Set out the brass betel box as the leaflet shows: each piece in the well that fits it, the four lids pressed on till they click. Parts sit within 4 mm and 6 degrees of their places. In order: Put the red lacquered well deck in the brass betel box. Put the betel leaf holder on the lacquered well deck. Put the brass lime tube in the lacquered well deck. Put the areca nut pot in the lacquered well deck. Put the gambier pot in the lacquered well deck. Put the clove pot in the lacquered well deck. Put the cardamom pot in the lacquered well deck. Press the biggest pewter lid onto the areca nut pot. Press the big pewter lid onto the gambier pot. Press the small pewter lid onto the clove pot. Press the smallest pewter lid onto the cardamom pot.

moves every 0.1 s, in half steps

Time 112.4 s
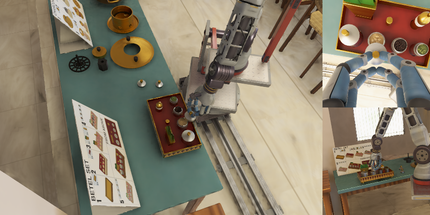C557 R548744406472595483450500586010t518487647i518513646m482507644r482493644e590608466

R467506483
R460512478
R467520485
R483526493
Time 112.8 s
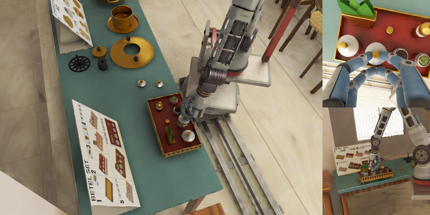C557 R542746403472595483450500586010t518487647i518513646m482507644r482493644e586610461

R495524497
R500520498
hold
hold
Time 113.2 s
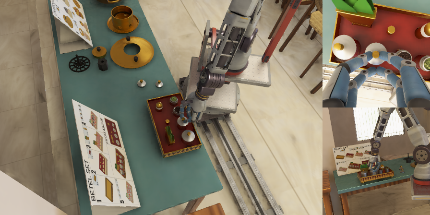C557 R541750402472595483450500586010t518487647i518513646m482507644r482493644e584611458

R500502500t500509496i500489496m500495498r500505498
Rt500508496i500490496m500496498r500504498
Rt500509497i500489496m500495498r500505498
Rt500511495i500485494m500492496r500509496
R500506500t500514494i500481492m500488494r500512494
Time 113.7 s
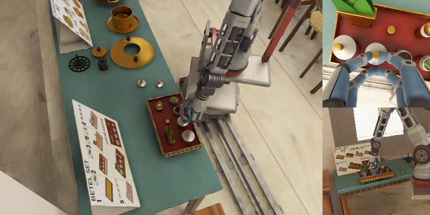C557 R541750402472594483450500586010t518487647i518513646m482506644r482494644e584612458

R500510500t500516493i500479490m500486493r500514493
R500514500t500517492i500477489m500484492r500515492
R500516500i500476488m500484491r500516491
hold
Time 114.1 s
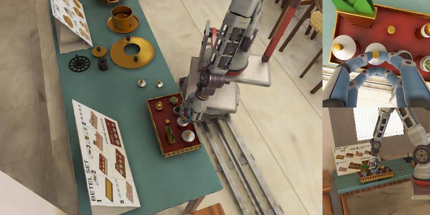C557 R541751402471594483450500586009t519487646i518512646m482505643r482495644e583612457

hold
R500506502t500518492i500475488m500483491r500517491
R500496502
R500488502
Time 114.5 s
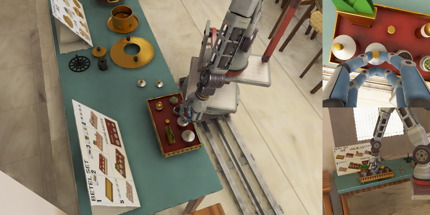C557 R541750402471594483450500586008t519488646i518512646m482505643r482495643e584612458

R500482500
R500484500t500514493i500479490m500487493r500513493
Rt500508496i500487495m500495498r500505498
Rt500507497i500490496m500498499r500502499
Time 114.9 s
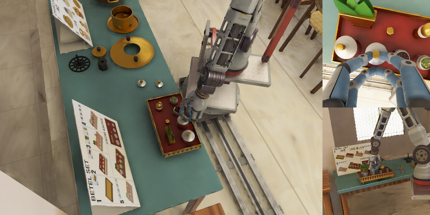C557 R541748402472595483450500586009t519488646i518512646m482506643r482494644e585611460

hold
Ri500489496m500496499r500504499
Rm500496498r500504498
hold
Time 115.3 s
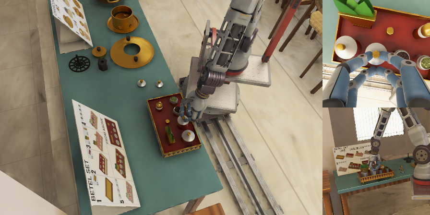C557 R541748402472595483450500586010t519487647i518513646m482506644r482494644e585611460

R500498500
hold
hold
R500504500
R500508500t500509497i500487495m500495498r500506498
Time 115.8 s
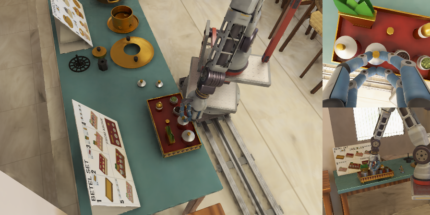C557 R541748402472595483450500586010t519487647i518513646m482506644r482494644e585611459

R500510500t500511495i500484493m500492496r500508496
R500510500t500509496i500487495m500493497r500507497
Rt500503499i500496499m500498499r500502499
R500502500t500499500i500501500m500501500r500499500
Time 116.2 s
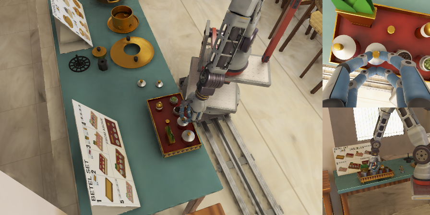C557 R541750402472595483450500586010t519487647i518513647m482507644r482494644e584612458

Rr500499500
Rt500499500i500501500m500501500r500499500
Ri500501500m500501500r500498500
Rt500497500i500503500m500503500r500497500
Rt500494499i500506500m500508501r500492501
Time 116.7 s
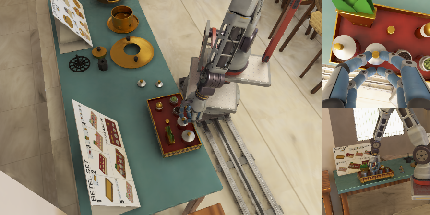C557 R541750402472595483450500586015t519484647i518515647m482508644r482491644e584611458

Rt500494499i500505500m500509502r500491502
Rt500497500m500508502r500492502
Rm500506502r500494502
Rt500501500
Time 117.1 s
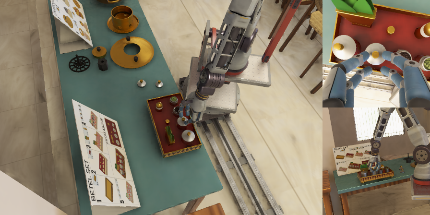C557 R541750402472595483450500586025t519479647i518520647m482517646r482483646e584611458

hold
hold
R500488500
R497476505t500498500i500502500m500502500r500498500
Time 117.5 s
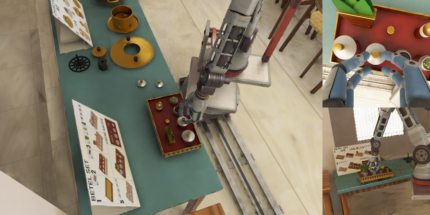C557 R541749402472595483450500586024t519480646i518520647m482519647r482481647e584611458

R480468524500498500500t500495500i500505500m500506500r500494500
R461472547t500493500i500507500m500507500r500493500
R443482572500496500500m500506500r500494500
R431494588502494500500
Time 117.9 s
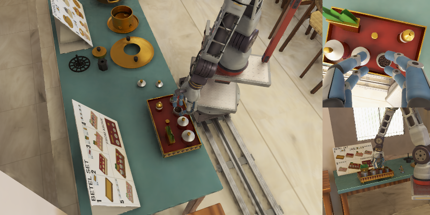C557 R532744413473595483448501585037t519473646i518526647m482526647r482474647e584608467

R424500595502494500500
R424500595502494500500
R424498595502494500500
R424498595502494500500
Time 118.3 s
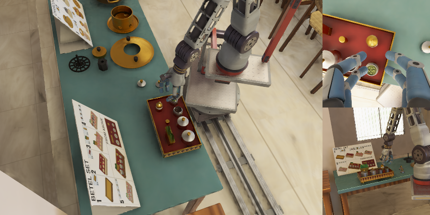C557 R517744432474595482445501583038t519473646i518527647m482527647r482473647e579608475

R424498595502494500500
R424500595502494500500
R424502595502494500500
R424504595504494499500
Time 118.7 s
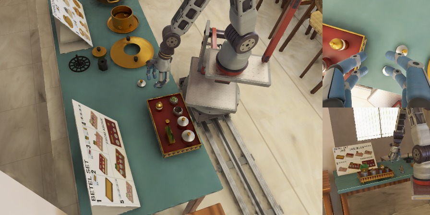C557 R501744451476595481441501581038t519473646i518527647m482527647r482473647e571609482

R426510595504494499500
R431520588502494500500
R448544567
R467564544502498500500
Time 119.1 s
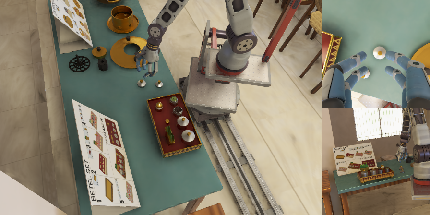C557 R488750467477596481439501579038t519473646i518527647m482527647r482473647e560613487

R483560521502498502500
R493540507
R500518500
hold
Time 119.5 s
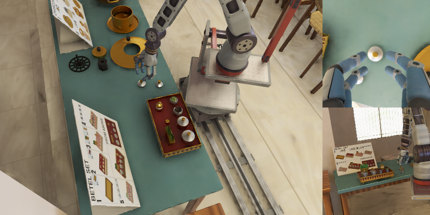C557 R487757469477596482438500579038t519473646i518527647m482527647r482473647e551617488

R502500500
hold
hold
R502510500t500501500i500498500m500498500r500502500
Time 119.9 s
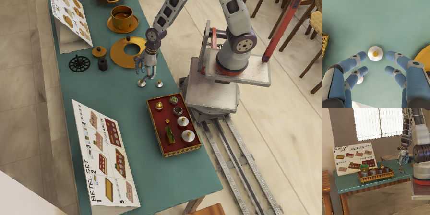C557 R487757469477595482438500579038t519473646i518527647m482527647r482473647e551617487

R502520500t500504500i500495500m500495500r500505500
R504536499
R504542499t500504500i500495500m500496500r500504500
R502540500i500495499m500495499r500505499
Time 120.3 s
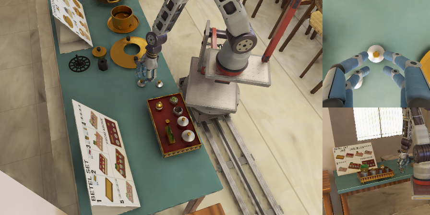C557 R488765469477596482438500579029t519477646i518522647m482522647r482478647e546620487

R500528502t500509497i500486495m500486495r500515495
R500516502t500501500i500499500m500499500r500501500
Ri500503501m500503501r500497501
hold
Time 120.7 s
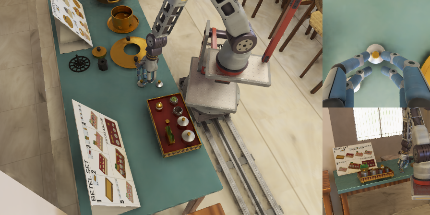C557 R488768469477596482438500579023t519480646i518519646m482519646r482481646e543622486

Rt500500501i500500501m500501501r500500501
Rt500504500i500496500m500495500r500504500
Rt500508500m500491500r500505500
Rt500505500i500495500m500495500r500505500
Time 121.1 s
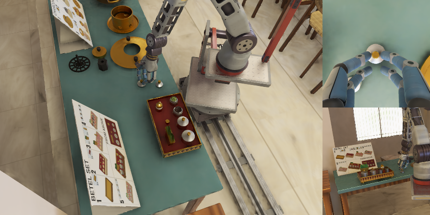C557 R488768469477595482438500579016t519484646i518516646m482515646r482484646e543622486

Rt500504500i500496500m500496500r500505500
Rt500504500i500496500m500497500r500505500
Rt500505498i500493497m500493497r500507497
Rt500516493i500477489m500478489r500522489
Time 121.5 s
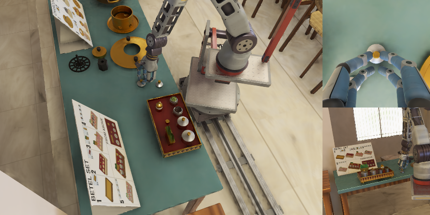C557 R488768469477595482438500579011t519487646i518514646m482509645r482491645e543622486

Rt500525486i500464478m500467479r500532479
Rt500523487i500467480m500473483r500526483
Rt500523488i500468482m500475485r500525485
Rt500521489i500470483m500477486r500523486
Rm500477487r500523487
R500498500t500520490i500471484m500478488r500522488
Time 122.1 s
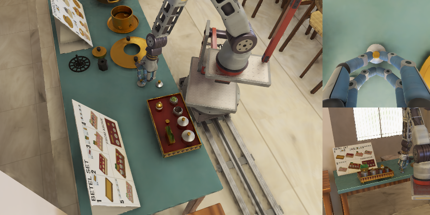C557 R488768469477596482438500579008t519488646i518512646m482505643r482495643e543622486

R500488498
R503474495i500472485
R514454488500502498500t500519490m500479488r500521488
R529436477t500519491i500473486m500480489
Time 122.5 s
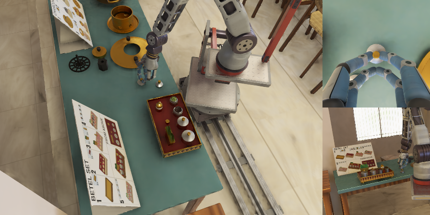C557 R489763468477596482438500579008t519488646i518512646m482505643r482494644e548619486

R544422462500504500500t500518491r500520489
R559420450m500481489
R571434440500504500500i500474487r500519489
R578450434500506498500
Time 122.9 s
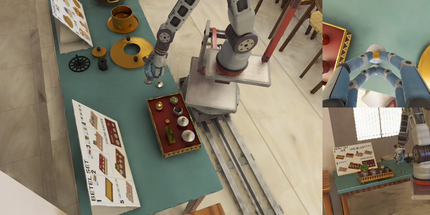C557 R500747459476596482440500580008t519488646i518512646m482505644r482494644e567610484

R583470428500508498500
R587486425500508500500
R589498423500506500500
R589498423498506498500
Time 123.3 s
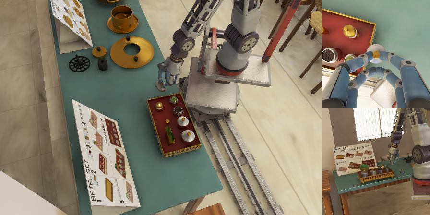C557 R516743446475596484444499583008t519488646i518512646m482505643r482494644e581606481

R589500423498508498500
R589500425498508498500
R582502430498506498500
R571500440500506498500
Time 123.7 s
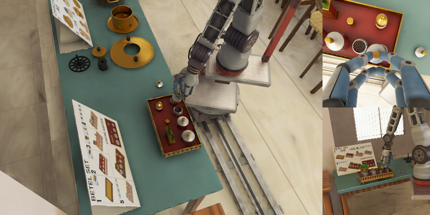C557 R536743429475596485448500585008t519488646i518512646m482505643r482494644e588605478

R552502457500504498500
R532502472t500517492i500475487m500482490r500518490
R514502488
hold
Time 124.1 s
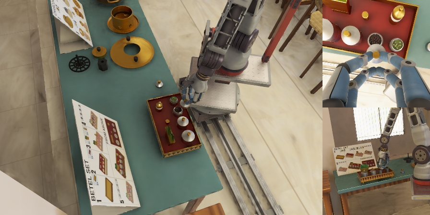C557 R543743423475596486449500586008t519488646i518512646m482505644r482494644e590605476

hold
hold
hold
R491500495
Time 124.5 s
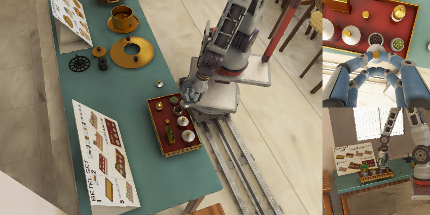C557 R543743423475596485449500586008t519488646i518512646m482505644r482494644e590605476

R482502489
R468506481
R462512478
R469520483
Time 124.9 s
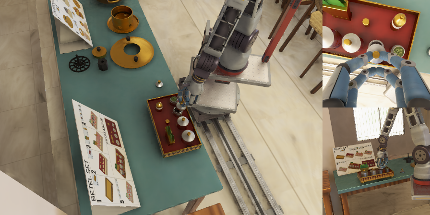C557 R538745419475596485449500586008t519488646i518512646m482505644r482494644e586607471

R485528492
R495526497
R500520498
hold
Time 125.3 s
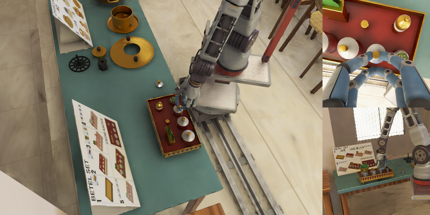C557 R536750418475596485449500586008t519488646i518512646m482505644r482494644e582609466

hold
hold
hold
R500506500
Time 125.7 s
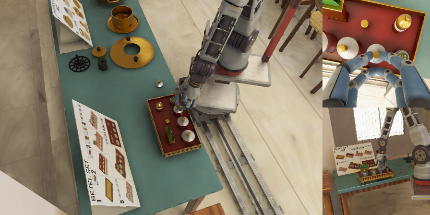C557 R536750418475596485449500586008t519488646i518512646m482505644r482494644e582609466

R500510500
R500512500
R500516500
hold
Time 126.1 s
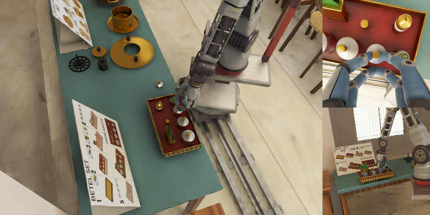C557 R536751418474595485449500586008t519488646i518512645m482505644r482494644e581609466

Rt500518491m500481489r500519489
Rt500519491i500473487m500480489r500520489
hold
Ri500472486m500479488r500521488
R500504502
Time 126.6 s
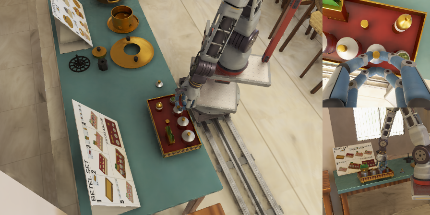C557 R536751418474595485449500586008t519488646i518512645m482505644r482494644e581609466

R500496502
R500486500
R500480500
R500484500t499518491i500474486m500481489r500519489
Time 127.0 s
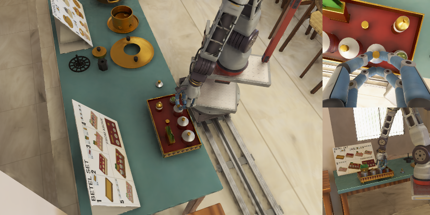C557 R536748418475596485449500586008t519488646i518512646m482505643r482494644e583608468

hold
Ri500475487m500482490r500518490
hold
R500500500
R500504500
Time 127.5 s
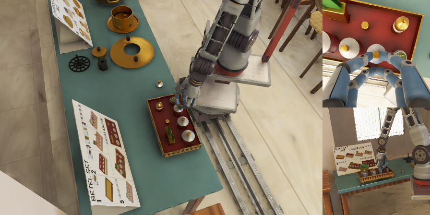C557 R536748418475596485449500586008t518488646i518512646m482505644r482494644e583608468

R500508500t501517492
R500512500
R500512500t500513494i500481491m500486493r500514493
Rt499505498i500493498m500495498r500505498
